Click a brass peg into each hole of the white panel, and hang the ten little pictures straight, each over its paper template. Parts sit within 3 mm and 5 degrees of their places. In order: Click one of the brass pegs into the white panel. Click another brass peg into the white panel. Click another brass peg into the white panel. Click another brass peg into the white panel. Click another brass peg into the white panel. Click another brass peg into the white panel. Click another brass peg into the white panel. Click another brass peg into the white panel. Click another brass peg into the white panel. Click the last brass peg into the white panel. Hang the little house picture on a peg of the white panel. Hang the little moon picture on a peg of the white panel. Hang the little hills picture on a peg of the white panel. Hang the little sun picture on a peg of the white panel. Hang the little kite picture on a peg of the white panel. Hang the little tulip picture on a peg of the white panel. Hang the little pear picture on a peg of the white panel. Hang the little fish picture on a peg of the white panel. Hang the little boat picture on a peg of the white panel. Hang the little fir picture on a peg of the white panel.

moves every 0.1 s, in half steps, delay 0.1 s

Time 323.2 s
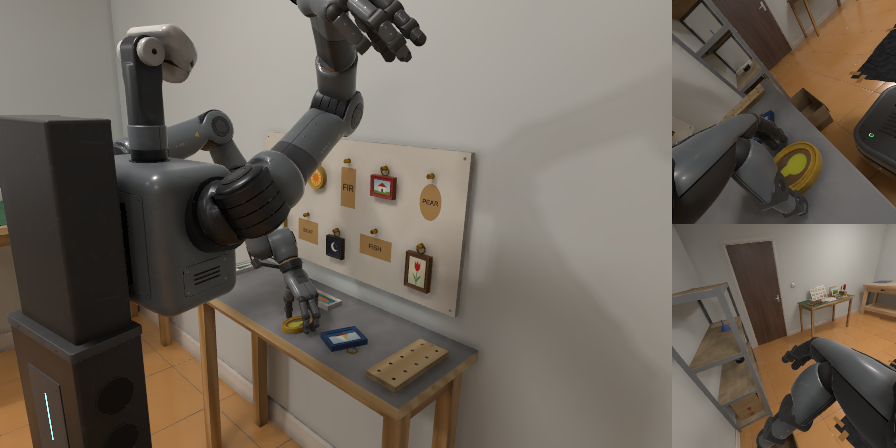C516 R519488390570571506508500400096t517490623i529604624m506604624r487540566e501508478 L480648521500600500436500577079t517501624i528406625m506406624r487460566e420525541

Le500506503
L500502500
Lm500499500
hold
Lt500495500i500505500m500505500
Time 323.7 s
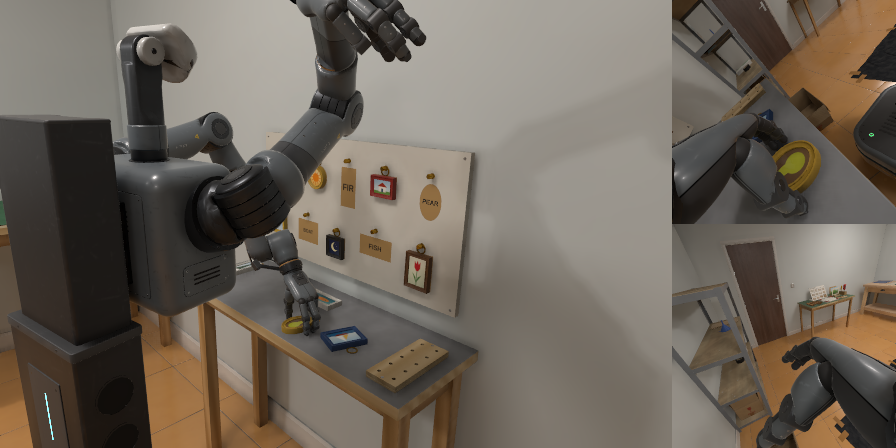C516 R518488390570571506508500400096t517490623i529604624m506604624r487540566e501508478 L480650521500600500436500577079t517501624i528406625m506406624r487460566e420526542

hold
Li500505500m500505500
Lt500496500i500505500m500505500
Lt500496500i500505500m500505500
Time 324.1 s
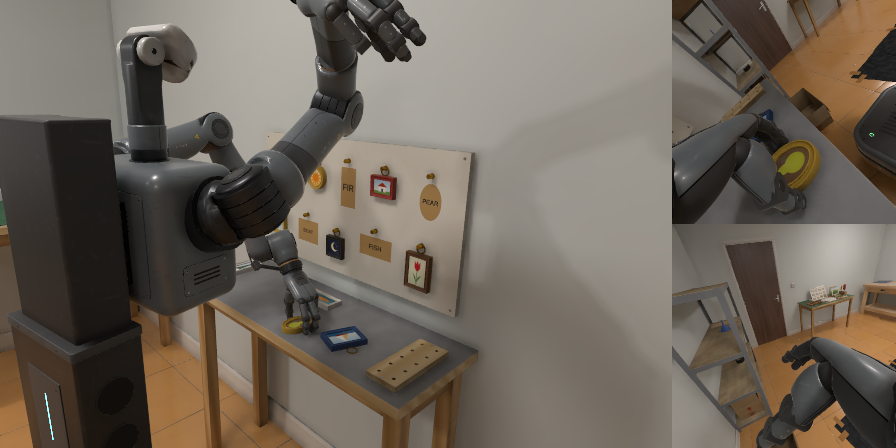C516 R519488390570571506508500400096t517490623i529604624m506604624r487540566e501508478 L480650521501600500436500577070t517496624i527411625m506410624r487460566e420526542

Lt500496500i500505500m500505500
Lt500496500i500505500m500505500
Lt500496500i500505500m500505500
Lt499500500i500501500m500500501
Lt500492500i500504500m500503500r500500499
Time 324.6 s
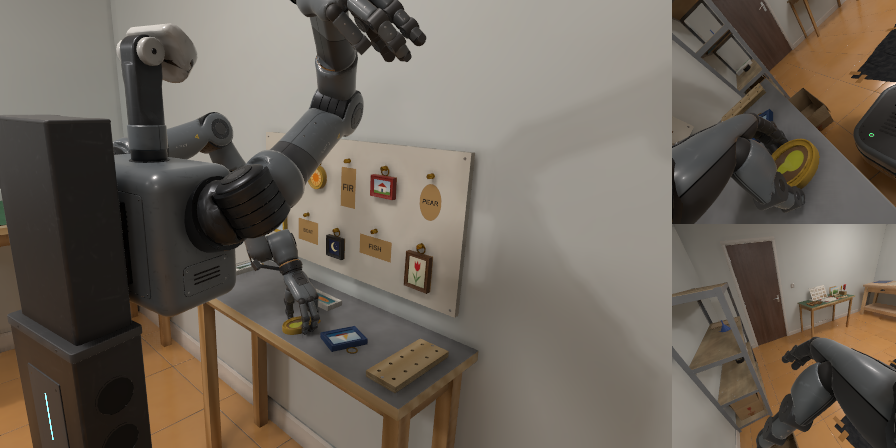C516 R518488390570571506508500400096t517490623i529604624m506604624r487540566e501508478 L480650521500600500436500577061t517493624i527415625m506416624r487460566e420526542

Lt501482499i499508500m500507499r500500497
Lt502474497i499512499m500511498
L500492500t502476497r500500497
L500476500t502475497i499514499m500513498r500500497
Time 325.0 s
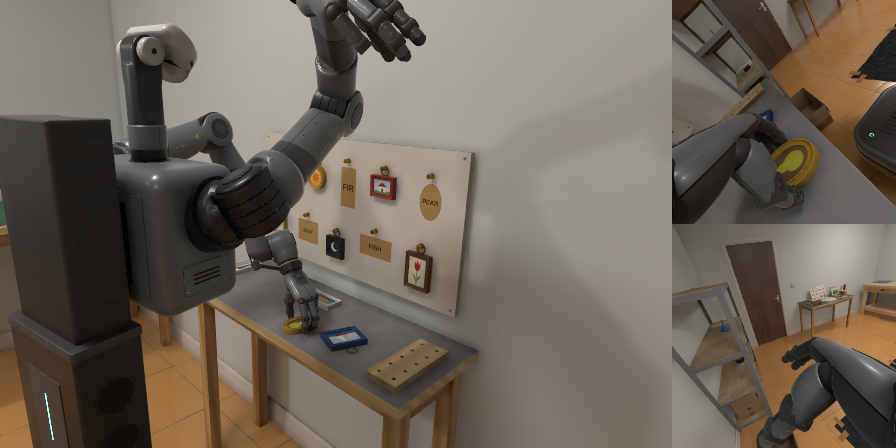C516 R518488390570571506508500400096t517490623i529604624m506604624r487540566e501508478 L480649521501600500436500577059t517491624i527415625m506416624r487460564e420526542

L502458499t502476497r500500497
L503446498503500498500r500500497
L509440496509500491500r500500497
L519438489515500484500
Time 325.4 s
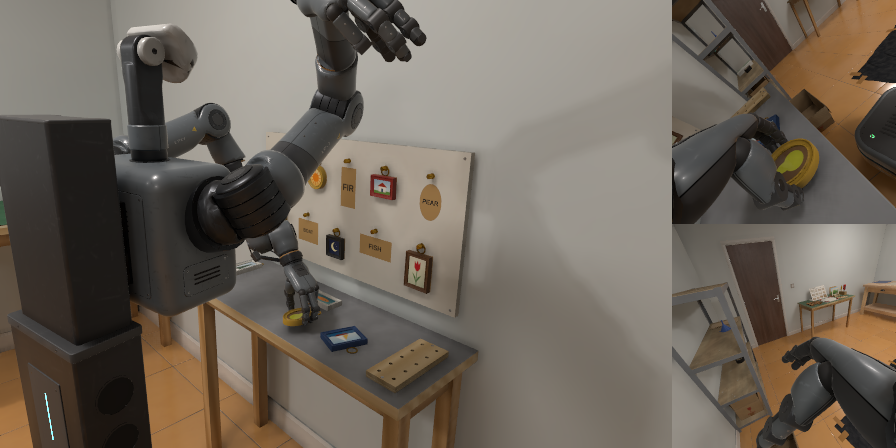C516 R519488390570571506508500400096t517490623i529604624m506604624r487540566e501508478 L480642521501600501436500576058t517491624i527416625m506417625r487460560e418519540

L528438484521498477500
L534438482524498475500r500499499
L540436483526498474500
L547430483526498474500
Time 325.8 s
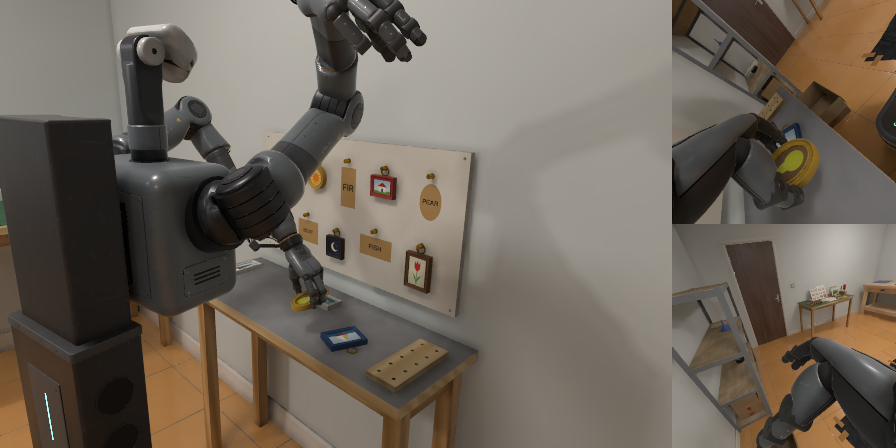C516 R519488390570571506508500400096t517490623i529604624m506604624r487540566e501508478 L485630518514598513435499576058t517491624i527416625m506417625r487460558e402519548

L555428484526498474500t502475497r500499499
L563426478524498472500
L567428476524498472500
L568428478524498472500
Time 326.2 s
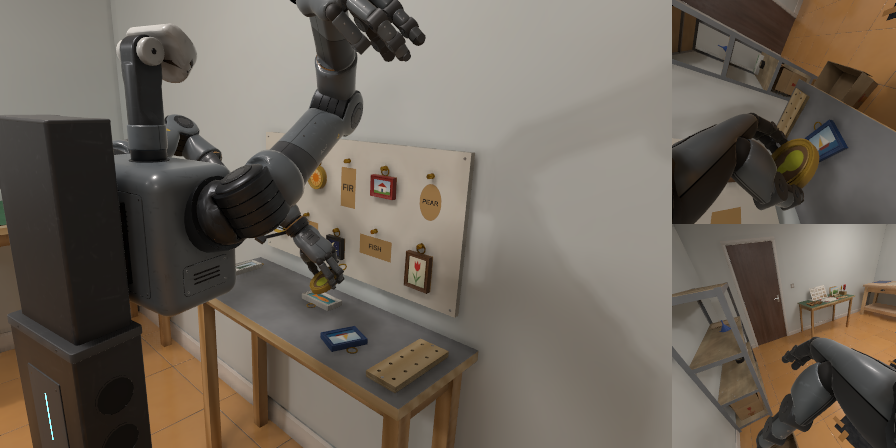C516 R518488390570571506508500400096t517490623i529604624m506604624r487540566e501508478 L497614515533589532434498575058t517491624i527416625m506417625r487458557e395530554

L569430479523500474500
L569430479523500474500
L572432480524498475500e550504483
L575432480524498475500e553498478
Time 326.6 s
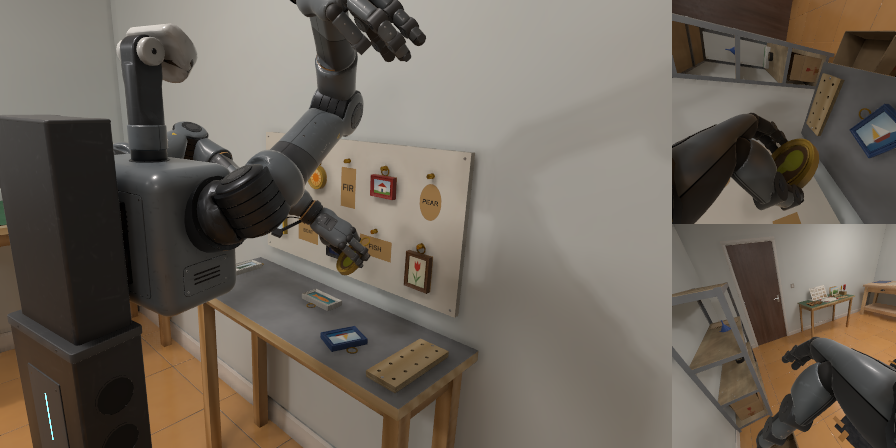C516 R518488390570571506508500400096t517490623i529604624m506604624r487540566e501508478 L515596510551572548432498574058t517491624i527416625m506417625r487458557e403533552

L575434480524500472500e552502477
L573438484524500472500
L572440487524500472500
L570446491524500472500
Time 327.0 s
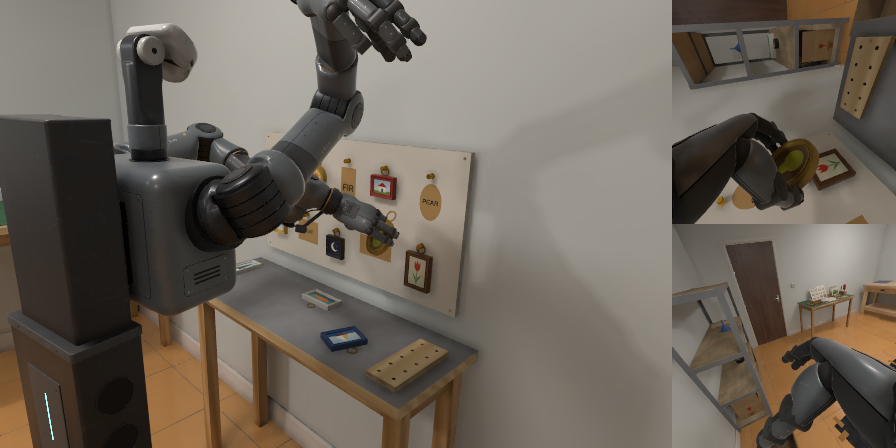C516 R519488390570571506508500400096t517490623i529604624m506604624r487540566e501508478 L531580506562550560431499572058t517491624i527416625m506417625r487458557e415533547

L567450493524500472500
L564456496524500472500
L560464501524500472500e537524473
L555472507524500472500
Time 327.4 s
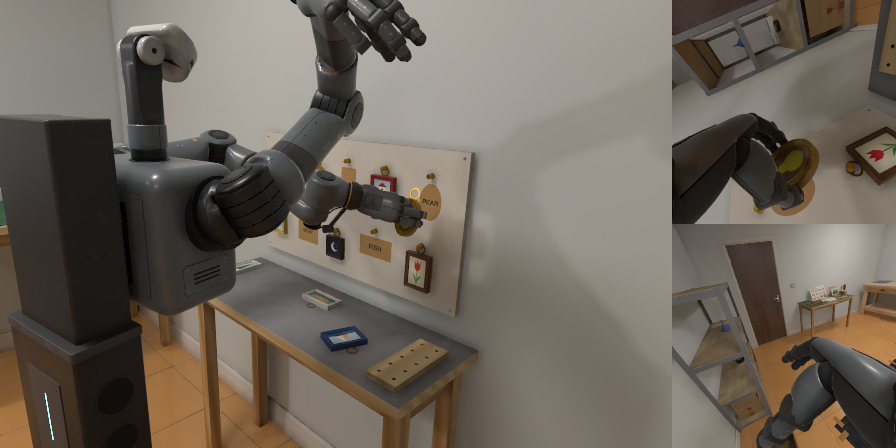C516 R519488390570571506508500400096t517490623i529604624m506604624r487540566e501508478 L547568505569525567430500572058t517491624i527416625m506417625r487458557e425538541

L548478512521502477500
L541486515514502485500
L528492514507500490500
L513496508504500495500
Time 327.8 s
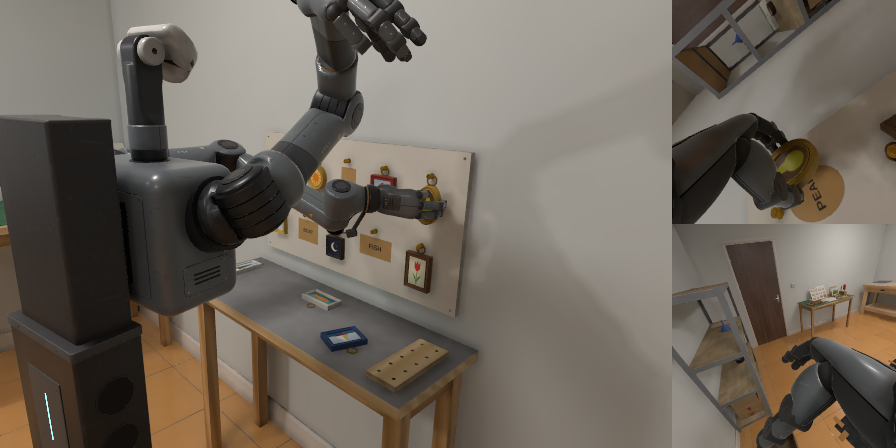C516 R519488390570571506508500400096t517490623i529604624m506604624r487540566e501508478 L557563507572505569430501572058t517491624i527416625m506417625r487458557e431543536

hold
hold
hold
L487500517498502501500
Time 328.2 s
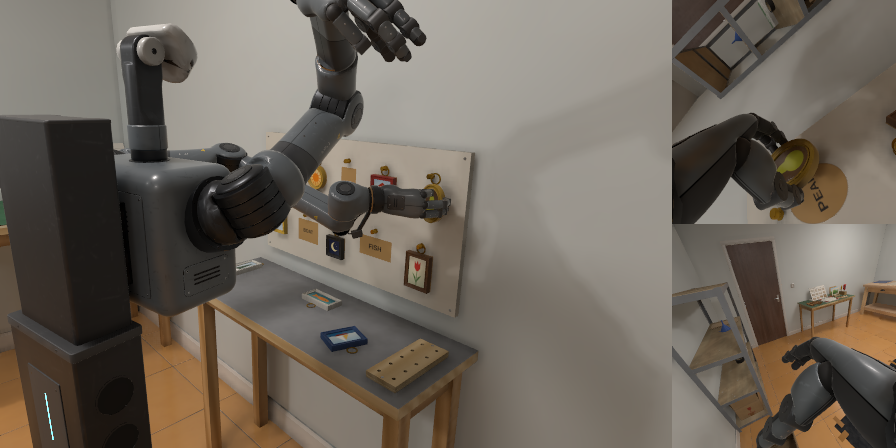C516 R518488390570571506508500400096t517490623i529604624m506604624r487540566e501508478 L560562508572501569431501572058t517491624i527416625m506417625r487458557e431545535

L478500531
L481498539497500502500
L490500537
L503502528e491496509
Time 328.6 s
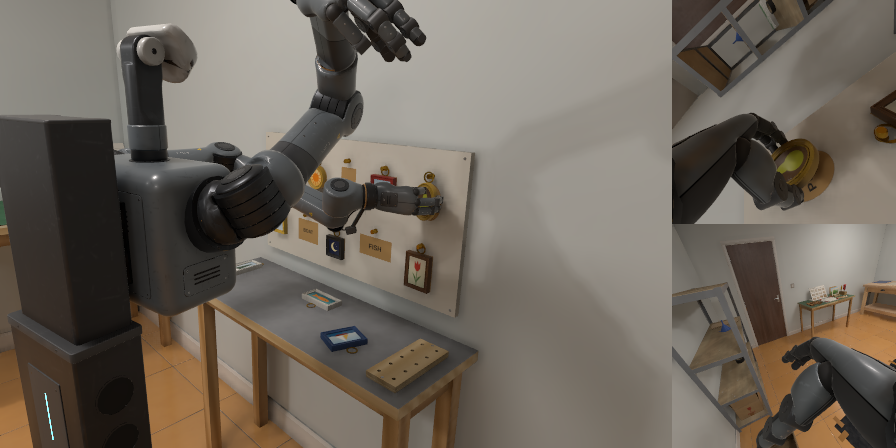C516 R518488390570571506508500400096t517490623i529604624m506604624r487540566e501508478 L557562513573502569431502572058t517491624i527416625m506417625r487458557e427545539

L513504518t503475497r500499499
L513504511
L508508507
L509508509
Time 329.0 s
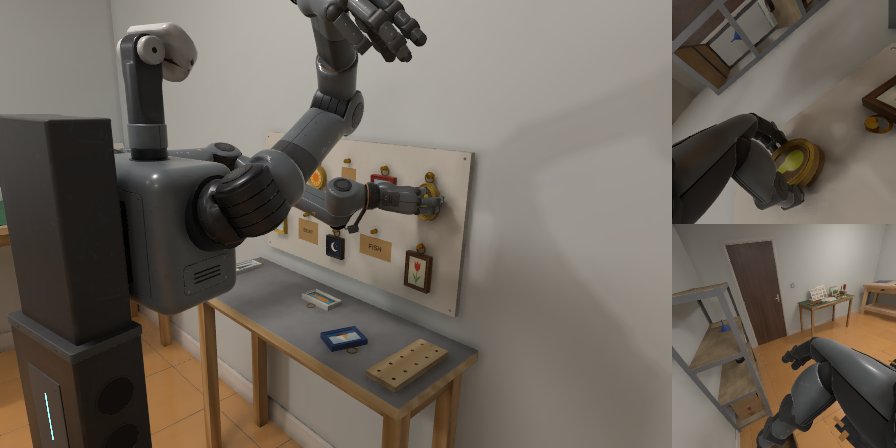C516 R519488390570571506508500400096t517490623i529604624m506604624r487540566e502508478 L559563518572503569431502572058t517491624i527416625m506417625r486457556e427545540

L510508510t502481498i499510499m500509498
Lt500494500i500503500m500503500
Lt500501500i500499500m500499500
L501502502t500501500
Lt500501500i500498500m500498500
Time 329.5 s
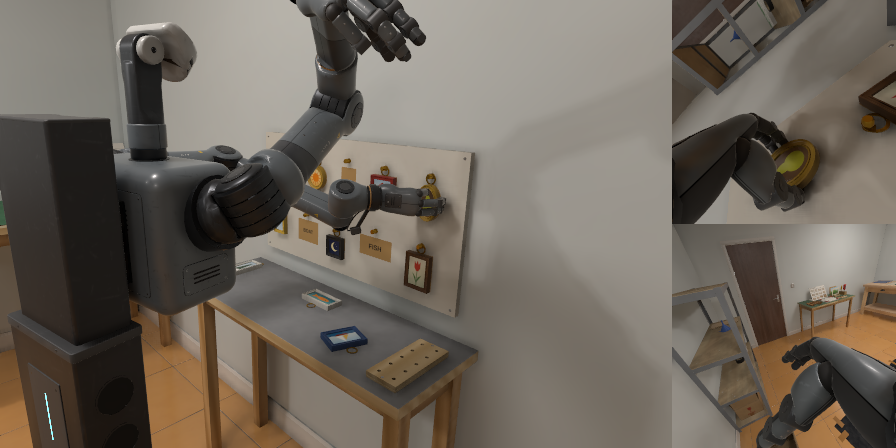C516 R518488390570571506508500400096t517490623i529604624m506604624r487540566e502508478 L560564520572503569431502572062t517493624i527415625m506416625r486457556e428547539

Lt500501500i500497500m500498500
Lt501505500i501494500m500493500r500501502
Lt500510500i501490500m500486500r500501505
Lt500508500m500485500r500501505
Li500496500m500488500r500501505
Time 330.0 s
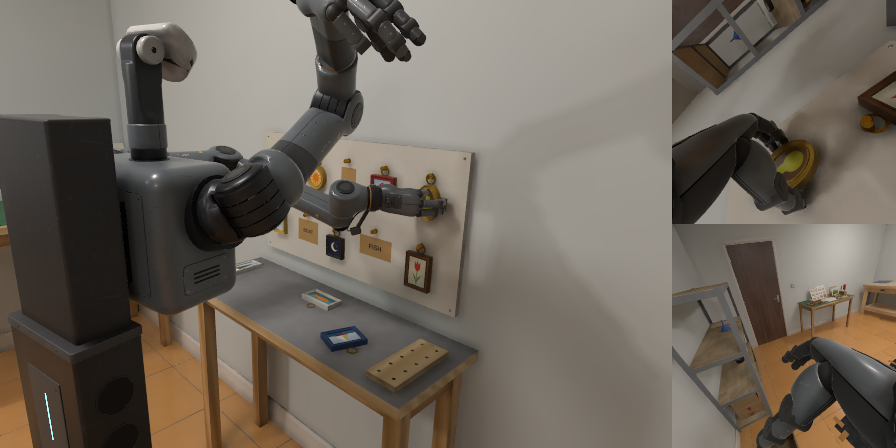C516 R518488390570571506508500400096t517490623i529604624m506604624r487540566e502508478 L560564520572503569431502572074t517499624i528408625m506409624r487458558e428547539

Lr500501505
Lr500501505
Lm500499500
Lm500501500
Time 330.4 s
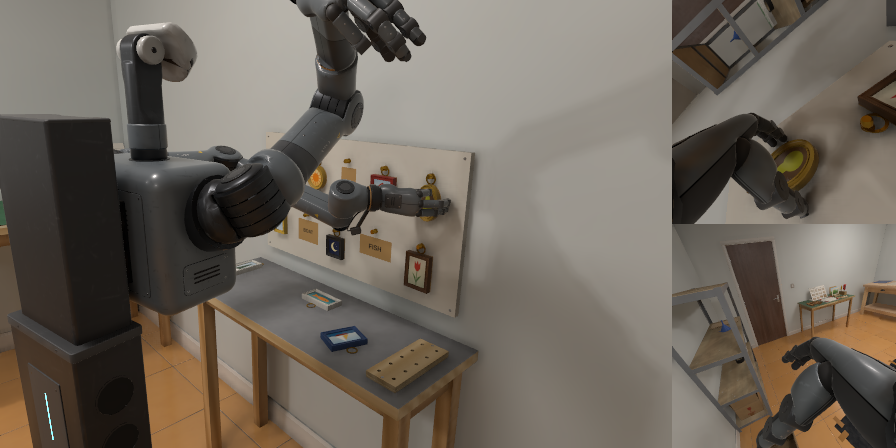C516 R518488390570571506508500400096t517490623i529604624m506604624r487540566e502508478 L560564520572503569431502572086t517503624i528404625m506398624r487459565e428547539

Lm500502500
L499500498m500503500
L486500488m500504500
L472500476498500501500t500498500i500503500
L460502469493500500500t500495500i500504500m500505500
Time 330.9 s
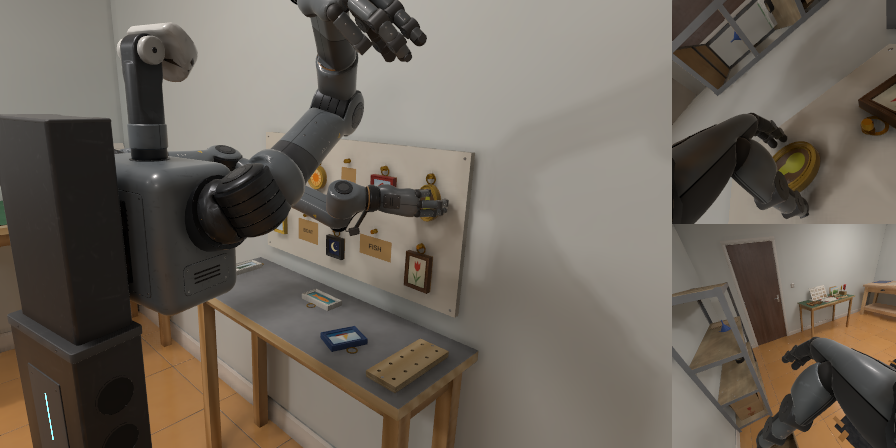C516 R519488390570571506508500400096t517490623i529604624m506604624r487540566e502508478 L558564518572503569431502572084t517503624i528404625m506401624r487459566e427547539

L454508471486500501500i500504500m500505500
L457514485476498500500t500499500i500501500m500501500e478508521
L460516497467496499500t500494500i500504500m500504500r500500499e473516520
L463520507463496500500t499500500i500501500m500502500r500500501e467526522
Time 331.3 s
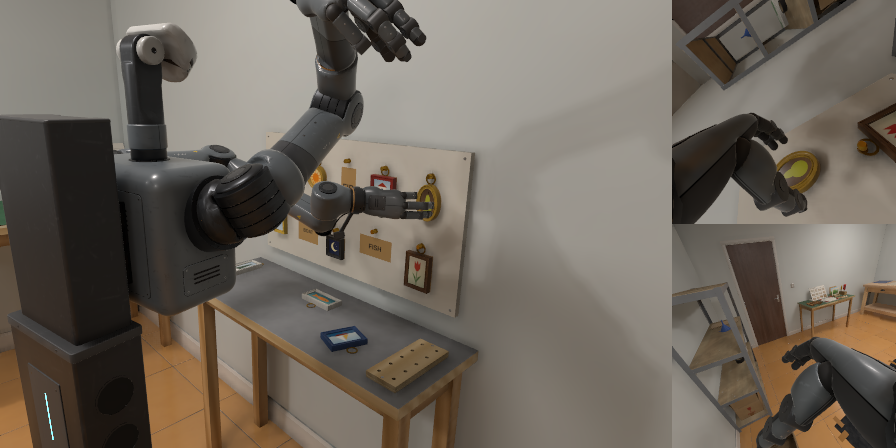C516 R518488390570571506508500400096t517490623i529604624m506604624r487540566e502508478 L549567513572513568431512571076t517499624i528408625m506405624r487459566e422547543

L463524514464494502500t500495500i500503500m500504500r500501500e464528522
L461528518464492502500t500502500i500498500m500501500r500500501e463530520
L460530519466492500500e461534518
L460534524466492500500i500498500m500499500e460536517
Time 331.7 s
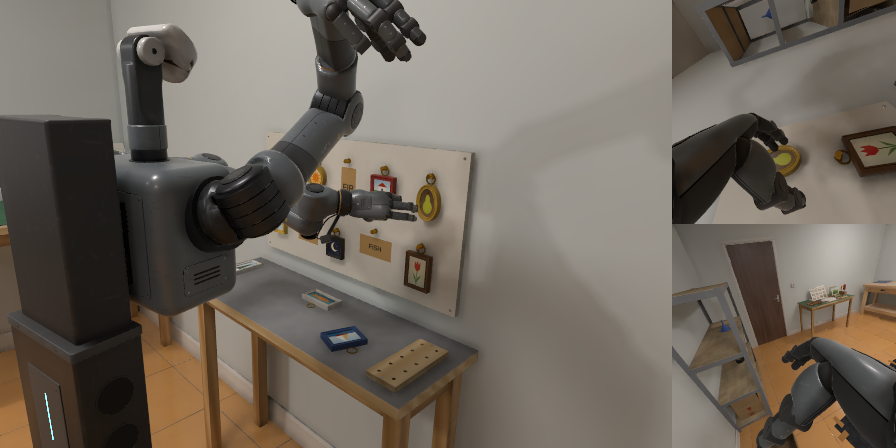C516 R518488390570571506508500400096t517490623i529604624m506604624r487540566e501508478 L540573516569533565427530562071t517496624i528409625m506409624r487460567e415553548

L460538529467490502500
L458542533467488502500
L456542535467486502500
L455544537467486502500
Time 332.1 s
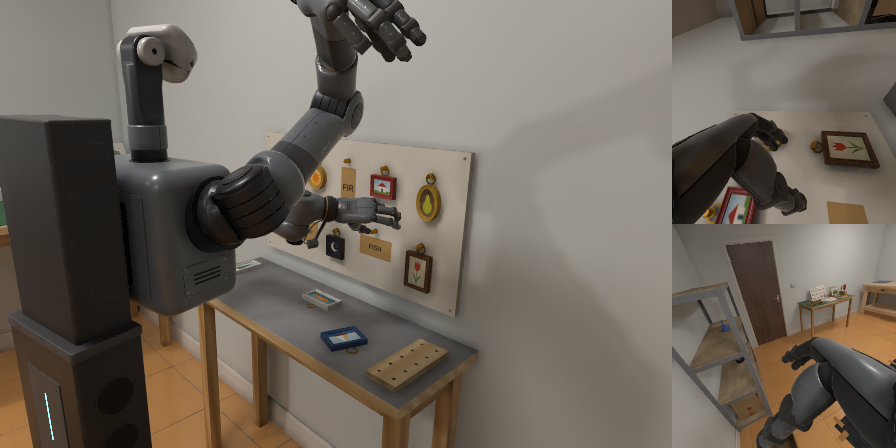C516 R519488390570571506508500400096t517490623i529604624m506604624r487540566e501508478 L531582523563550559422543546074t517498624i528408625m506408624r487459567e405561551

L455546540468486504500e451526508
L456548542469484505500e453522507
L456550542469482505500e454524504
L456552545469482505500e454524501
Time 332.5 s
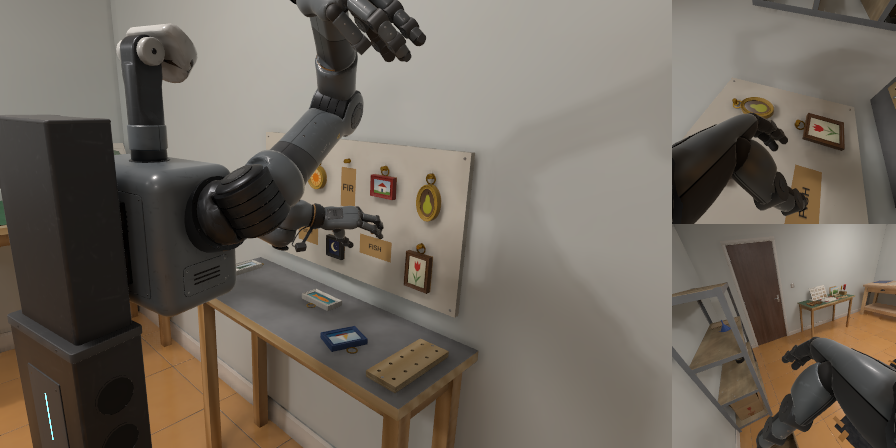C516 R518488390570571506508500400096t517490623i529604624m506604624r487540566e501508478 L521593532555566551417549525074t517498624i528408625m506408624r487459567e394568553

L456550545469482505500e456520500
L457552546470480507500e459520498
L459554545471478508500e463516497
L461552545471478508500e467508499
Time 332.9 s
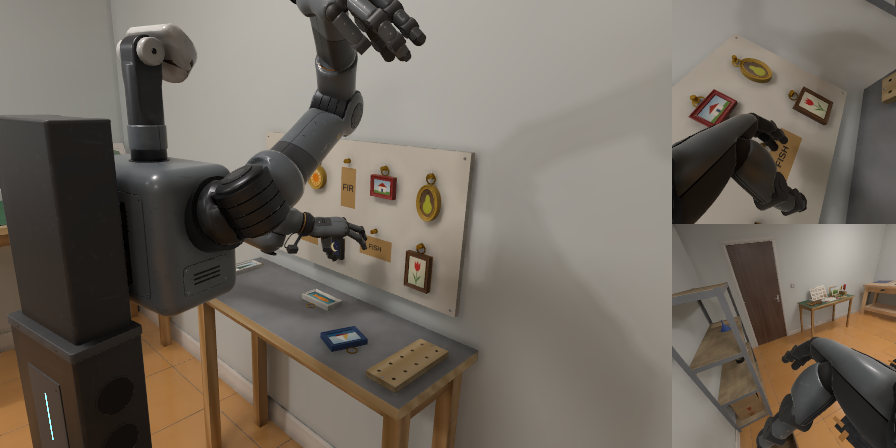C516 R518488390570571506508500400096t517490623i529604624m506604624r487540566e501508478 L511605542544579542413549501074t517498624i528408625m506408624r487459567e384573553

L461552545473478507500
L461552545474478509500
L465552543475478510500
L466550542475476510500
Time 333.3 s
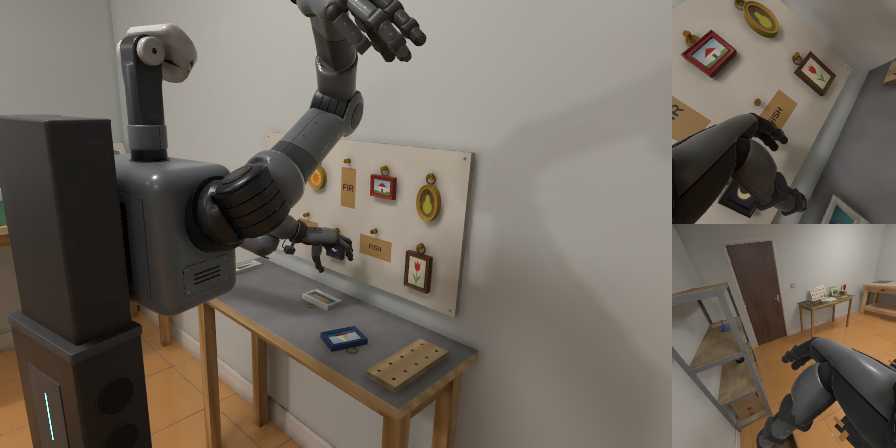C516 R518488390570571506508500400096t517490623i529604624m506604624r487540566e501508478 L503617551533589530411540477074t517498624i528408625m506408624r487459567e377575553

L468550538477476512500
L472548536478476514500e500498500
L475548533478474514500e506498501
L478544531478474514500e510500500
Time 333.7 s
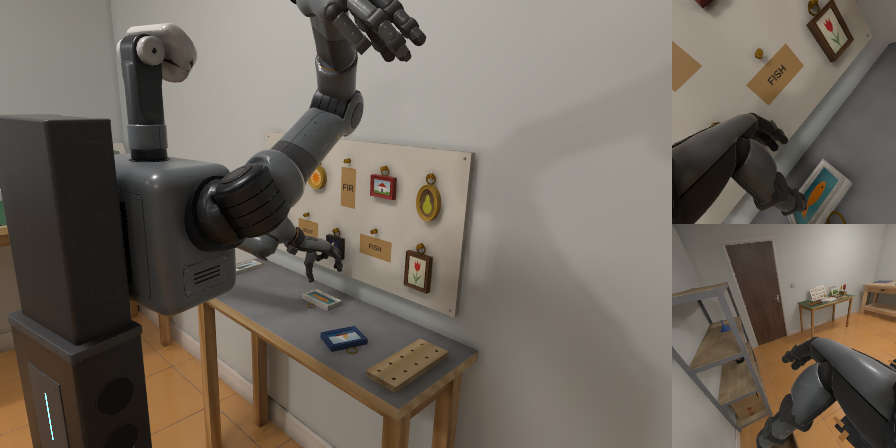C516 R518488390570571506508500400096t517490623i529604624m506604624r487540566e501508478 L496628560520596518415526455074t517498624i528408625m506408624r487459567e375576552

L478544528479474515500e513500501
L483542527482474516500
L485542523483476515500
L490538517487482512500
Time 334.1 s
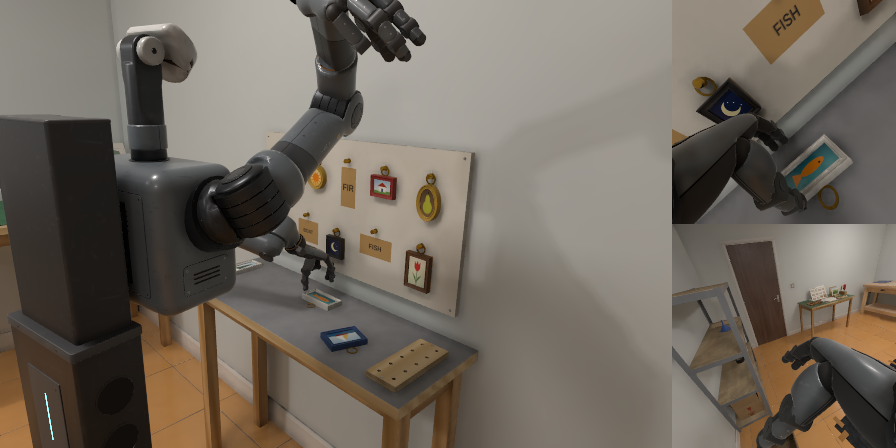C516 R518488390570571506508500400096t517490623i529604624m506604624r487540566e501508478 L491637565507600507422510438074t517498624i528408625m506408624r487459567e378577552

L493534510491488509500
L498520504
L498506501
hold
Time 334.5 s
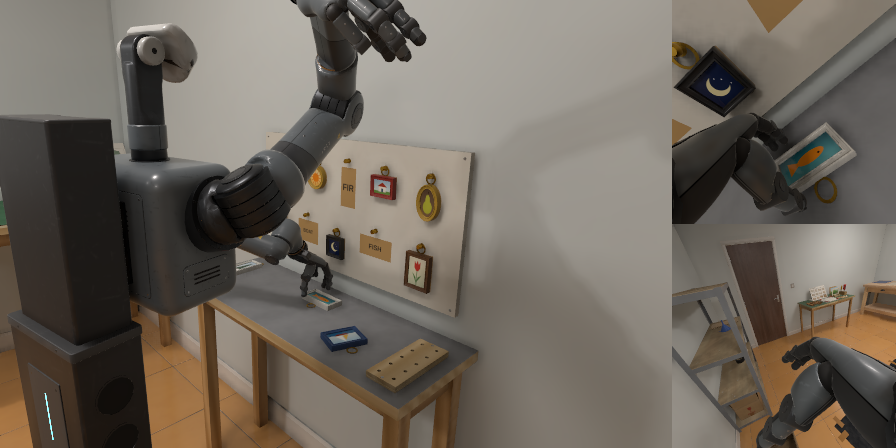C516 R519488390570571506508500400096t517490623i529604624m506604624r487540566e501508478 L490644567500600500428500430074t517498624i528408625m506408624r487459567e381579551

L500500500
hold
L501500502
L502502503501502502500
L502506503
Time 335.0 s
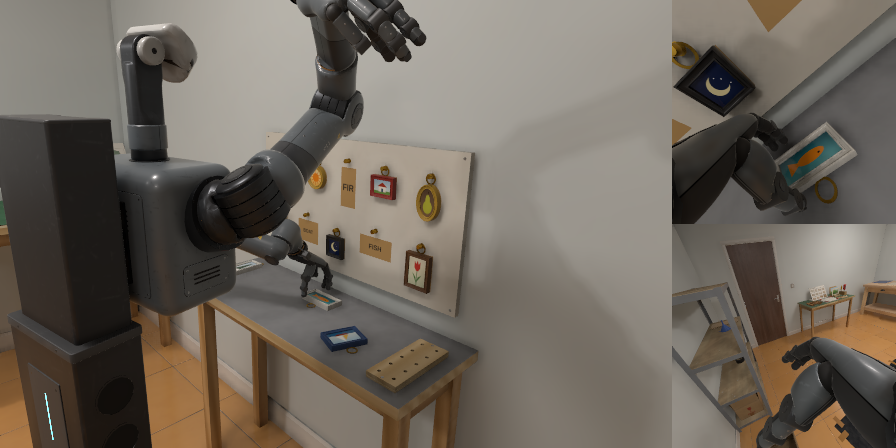C516 R519488390570571506508500400096t517490623i529604624m506604624r487540566e501508478 L490644567500600500428500430074t517498624i528408625m506408624r487459567e381579551

L501510502500500500500
L500510500
L500510500
L500512500
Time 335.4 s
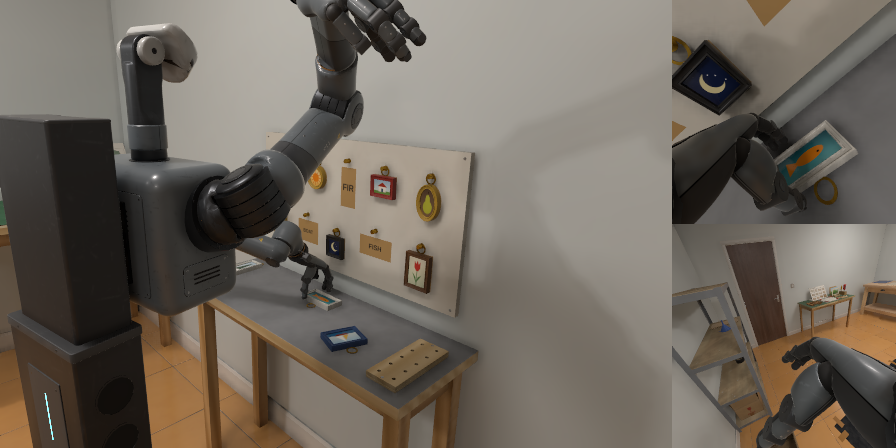C516 R519488390570571506508500400096t517490623i529604624m506604624r487540566e501508478 L490646568500600500428500431074t517498624i528408625m506408624r487459567e382579551

L499512498
L499510498
hold
hold
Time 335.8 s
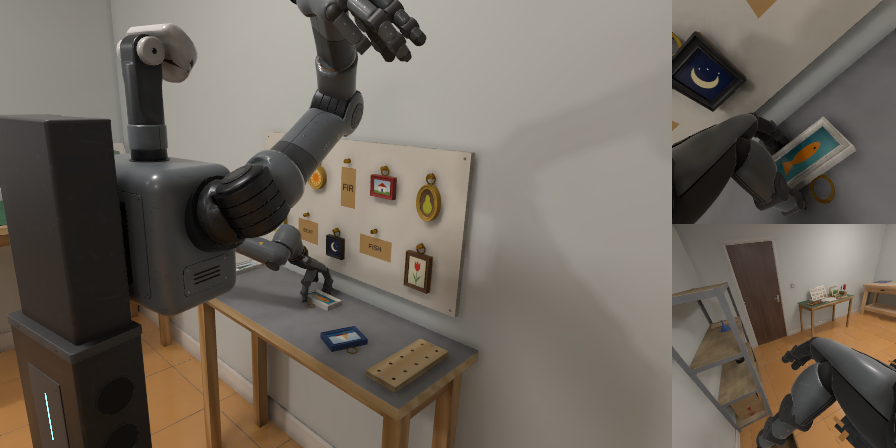C516 R519488390570571506508500400096t517490623i529604624m506604624r487540566e501508478 L490649568500600500428500431074t517498624i528408625m506408624r487459567e382581550

hold
Lt500496500i500505500m500505500
hold
Li500505500m500505500
Lt500496500i500505500m500505500
Li500505500m500505500
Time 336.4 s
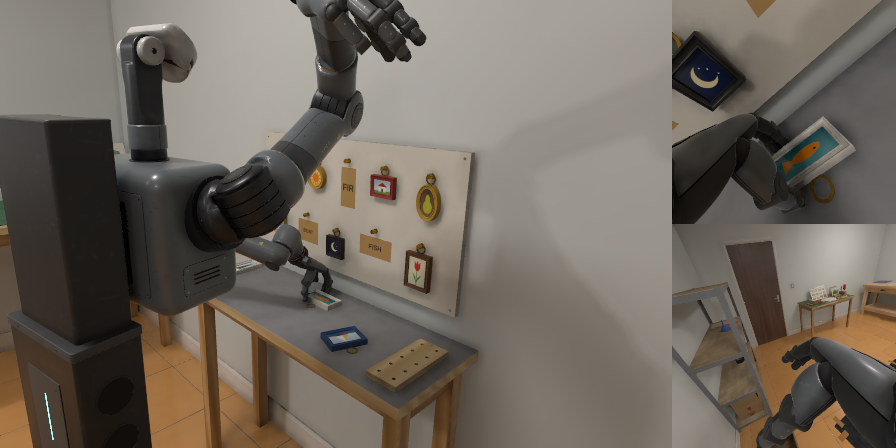C516 R519488390570571506508500400096t517490623i529604624m506604624r487540566e501508478 L490649568500600500428500431066t517495624i527413625m506413624r487459567e382581550

Lt500496500i500505500m500505500
Lt500497500i500505500m500505500
Lt500501500i500501500m500501500
Lt500493500i500503500m500503500r500500499
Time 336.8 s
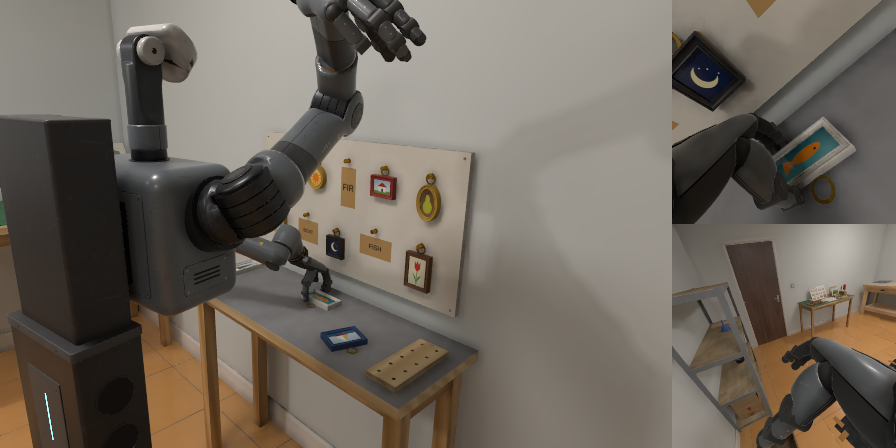C516 R519488390570571506508500400096t517490623i529604624m506604624r487540566e501508478 L490649568500600500428500431058t517492624i527418625m506418624r487459567e382581550

Lt501482499i500507500m500506499r500500497
Lt501474497i499511499m500510498
Lm500511498r500500497
Lt502476496i499514498m500513497r500500497e499508496
Lr500500497e494536482
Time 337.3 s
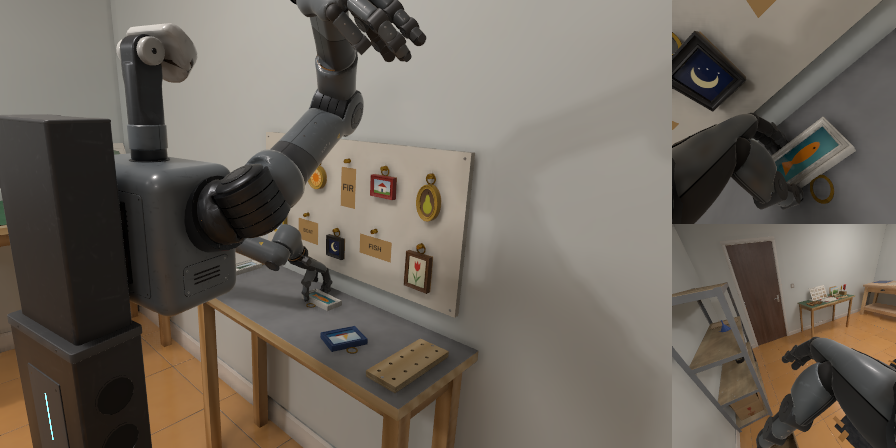C516 R518488390570571506508500400096t517490623i529604624m506604624r487540566e501508478 L490649568500600500428500431055t516489624i527419625m506418625r487459564e382581550

L502500499r500500497e494560468
Le497568458
Li499512499r500500497e499568451
L499500498e506566446
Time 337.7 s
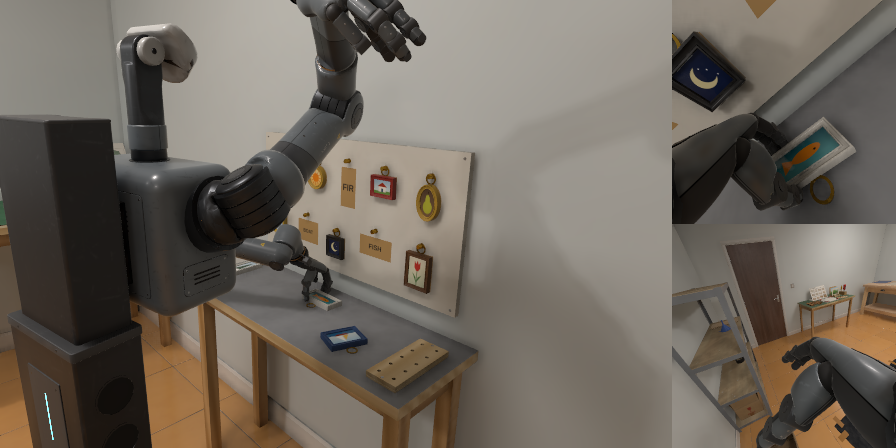C516 R518488390570571506508500400096t517490623i529604624m506604624r487540566e501508478 L490648568500600500428500431055t516490623i527419625m506419624r487459560e381591544

Le510562443
Lr500499498e515556439
Le523552436
L502500499e528548433
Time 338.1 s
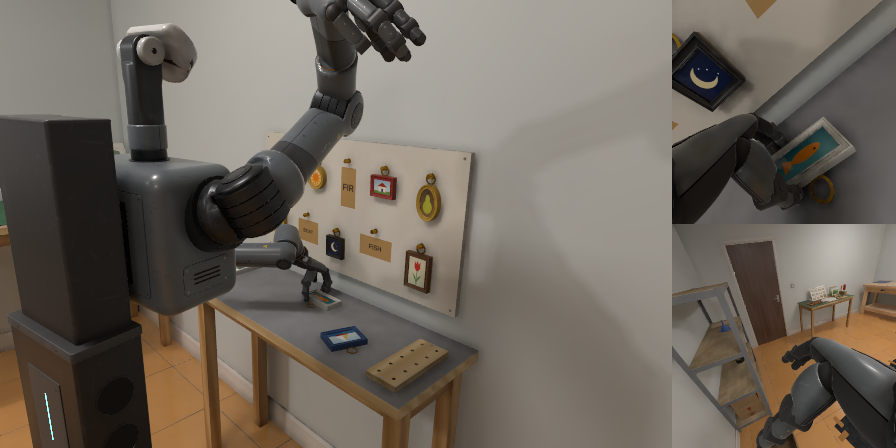C516 R518488390570571506508500400096t517490623i529604624m506604624r487540566e501508478 L490648568501600500428500430055t516490623i527419625m506419624r487459558e383605532

L500496497r500498499e528536443
L499480498e518516470
L499462498500502500500
L494452492502506499500
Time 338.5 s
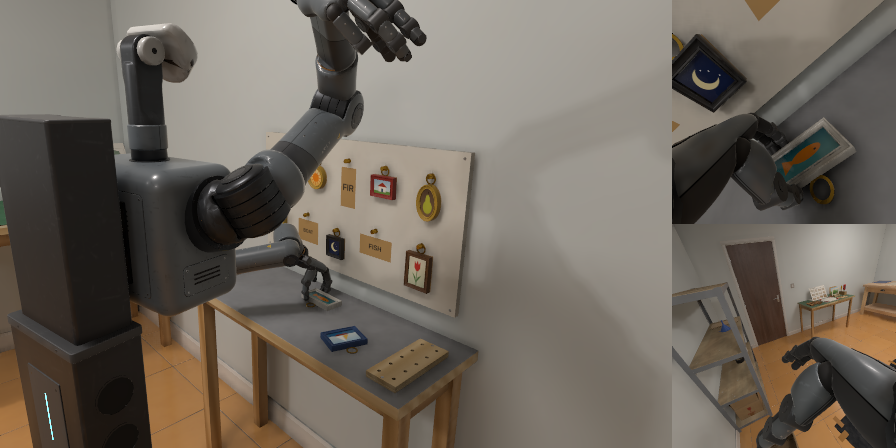C516 R519488390570571506508500400096t517490623i529604624m506604624r487540566e501508478 L490647568500600500428500430055t516490623i527419625m506419624r486457556e388612520

L488452484505512496500
L487462479508522494500
L489474478511530492500
L493480480513532491500
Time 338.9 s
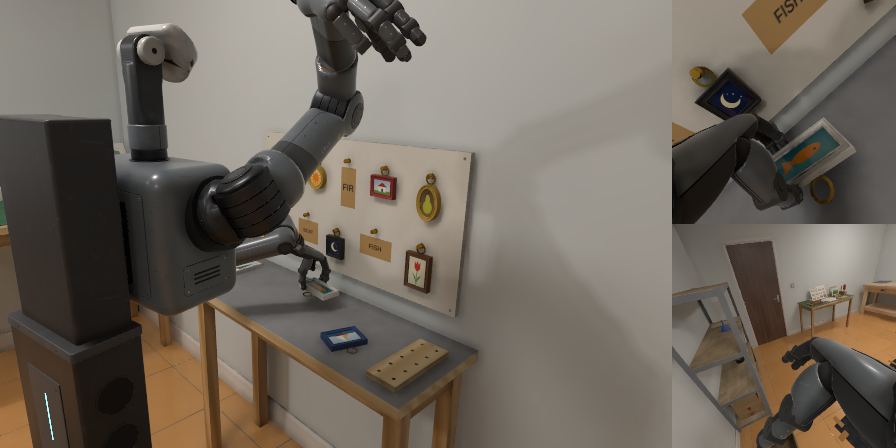C516 R519488390570571506508500400096t517490623i529604624m506604624r487540566e502508478 L488637565503600504422505438055t516490623i527419625m506419624r486457556e384612521

L495482484513532491500
L498484484512534493500
L498484484514534492500t503476497i499513498
L498484484514532492500
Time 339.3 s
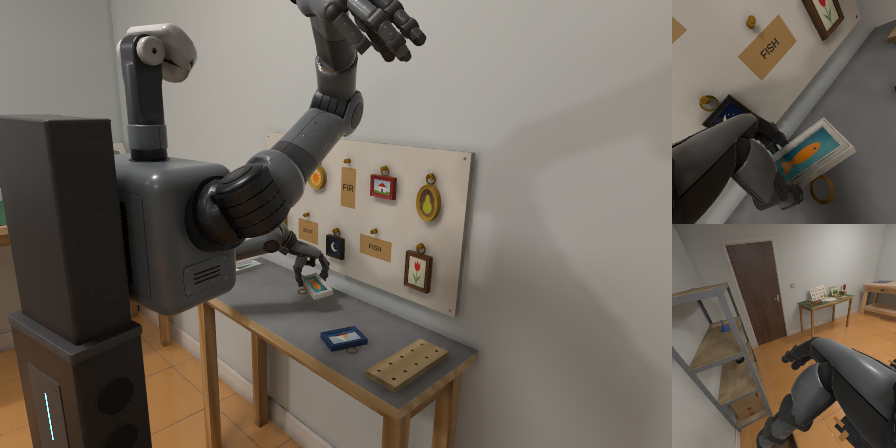C516 R518488390570571506508500400096t517490623i529604624m506604624r487540566e501508478 L487633561512599513410516460055t516490623i527419625m506419624r486457556e375612523

L501486484515532494500
L504486485516532495500
L504486485516532495500
L504486485516532495500
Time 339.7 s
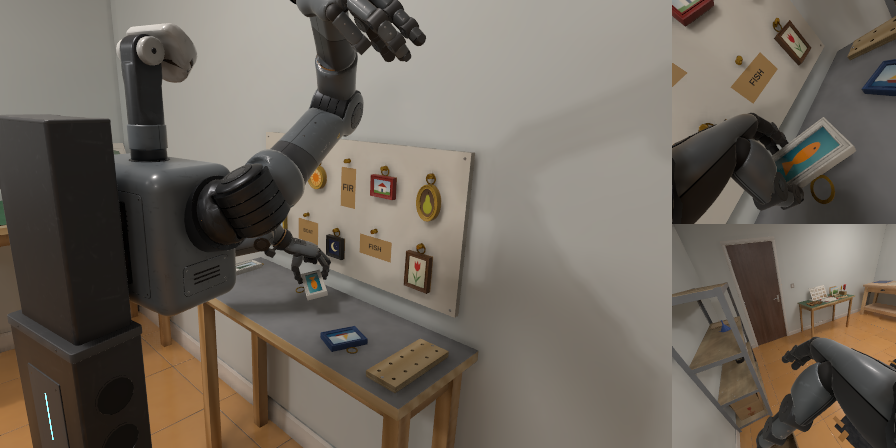C516 R518488390570571506508500400096t517490623i529604624m506604624r487540566e501508478 L488630558521596521404524486055t517490624i527419625m506419624r486457556e369609526

L504486485519530496500
L507486485520530497500
L507484485520530497500
L507486485520530497500
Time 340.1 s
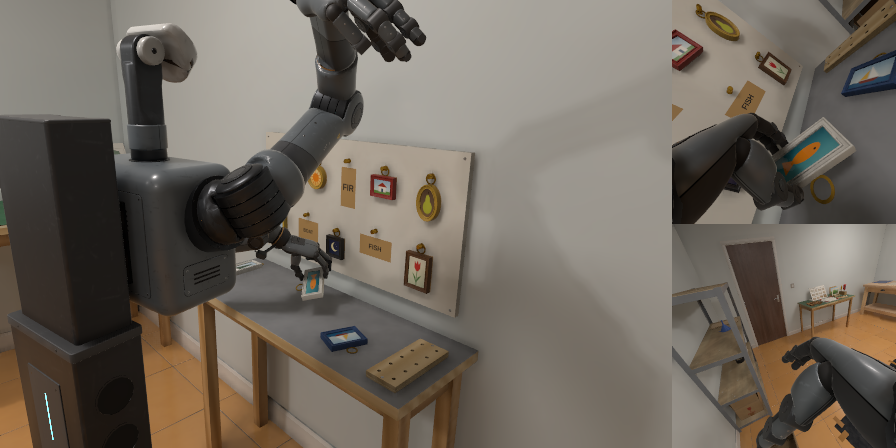C516 R518488390570571506508500400096t517490623i529604624m506604624r487540566e501508478 L489626555529591529404527512055t517490624i527419625m506419624r486457556e365605530

L509488486522530499500
L509486486523530501500
L511486487523528501500
L512488486523528501500
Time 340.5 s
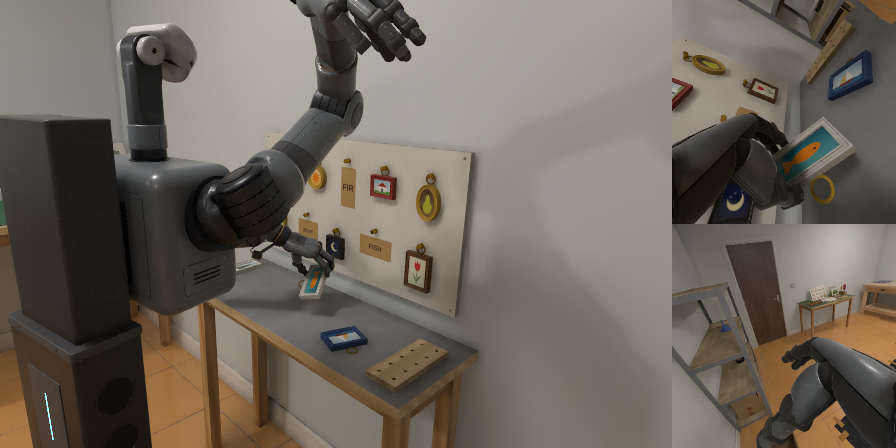C516 R518488390570571506508500400096t517490623i529604624m506604624r487540566e501508478 L491623552538585537410523538055t517490624i527419625m506419624r486457556e364599536

L512488486523528501500
L511488487524526502500
L512488489525526504500
L513488488525526504500
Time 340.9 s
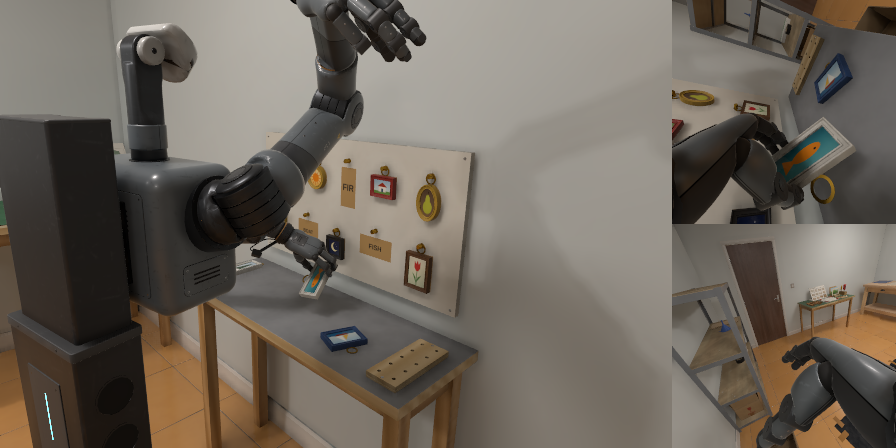C516 R519488390570571506508500400096t517490623i529604624m506604624r487540566e501508478 L494620549545578544420513559055t517490624i527419625m506419624r486457556e365593541

L516490488527524503500
L516490488528524504500
L515490489526522506500
L515490489526522506500
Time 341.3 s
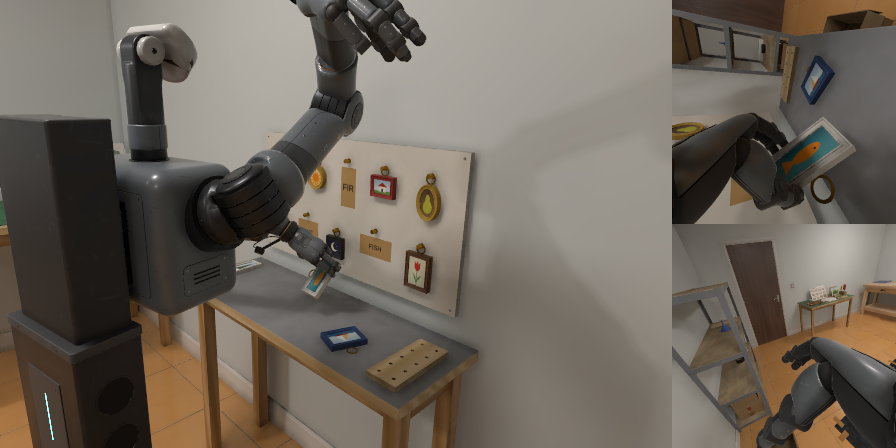C516 R518488390570571506508500400096t517490623i529604624m506604624r487540566e501508478 L497618547551570549431499573055t517490624i527419625m506419624r486457556e369588546

L516490488529522506500
L517490490530520508500
L516492491530520508500
L517492493530518508500
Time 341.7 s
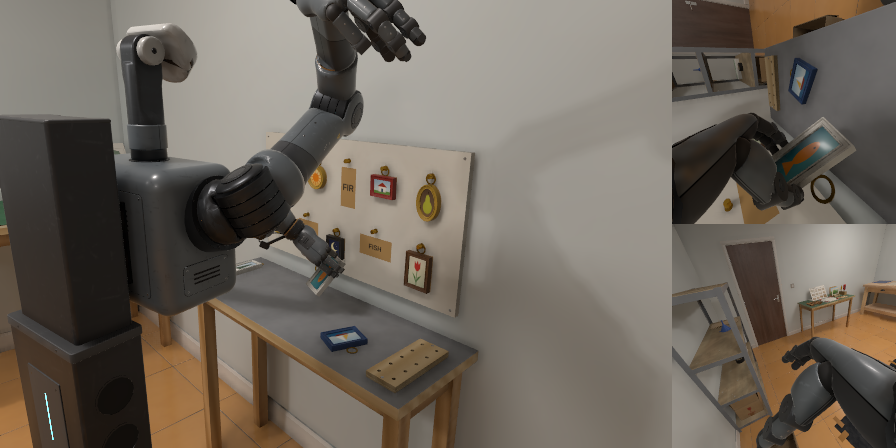C516 R518488390570571506508500400096t517490623i529604624m506604624r487540566e501508478 L501616545558560556446477581055t517490624i527419625m506419624r486457556e374583549

L517492493530518508500
L517492493530518508500
L517492493530516508500
L518492494533514508500
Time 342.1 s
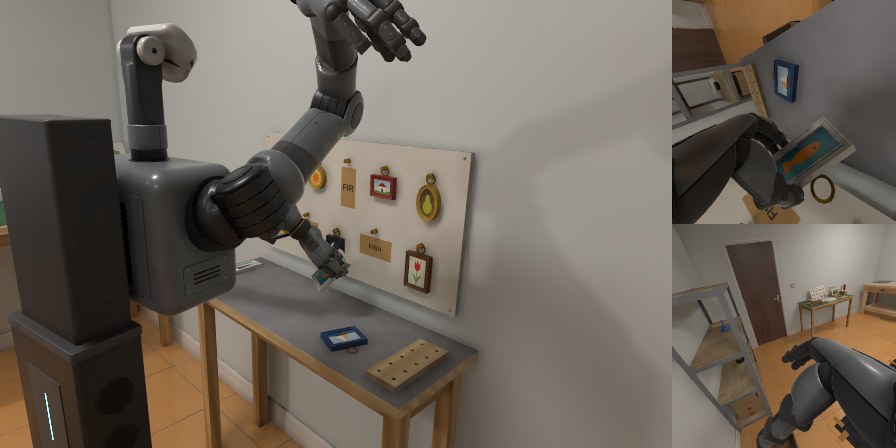C516 R518488390570571506508500400096t517490623i529604624m506604624r487540566e501508478 L505614543563549560459455579055t517490624i527419625m506419624r486457556e380579551

L518492494533514508500
L516494495533514511500
L516494498533512511500
L518494497534512510500
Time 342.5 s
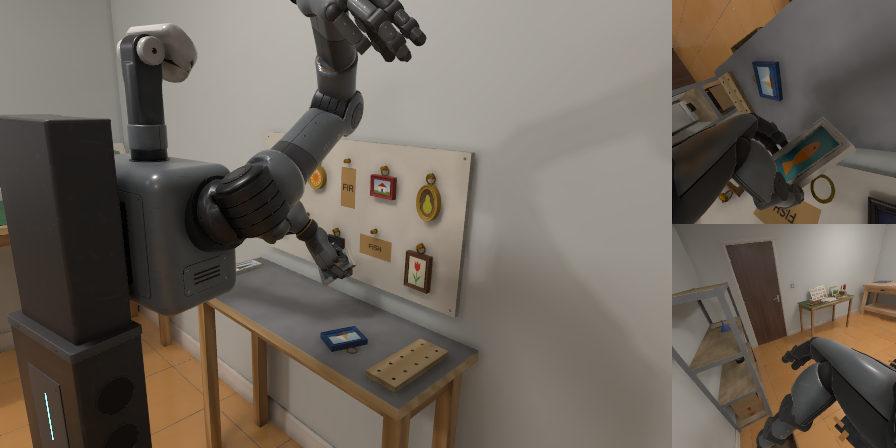C516 R519488390570571506508500400096t517490623i529604624m506604624r487540566e501508478 L509612542567538564471433569055t517490624i527419625m506419624r486457556e387575552

L519496499534510510500
L519496499533508511500
L517496500533508511500
L516496501534508510500
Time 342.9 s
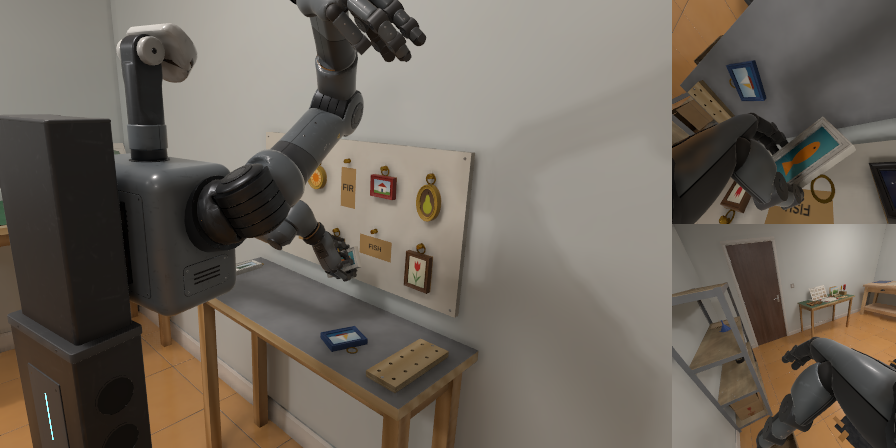C516 R518488390570571506508500400096t517490623i529604624m506604624r487540566e501508478 L513611542569527567481418554055t517490624i527419625m506419624r486457556e395571552

L516496501534506510500
L517498503535504511500
L518498504534504512500
L519498506533504511500
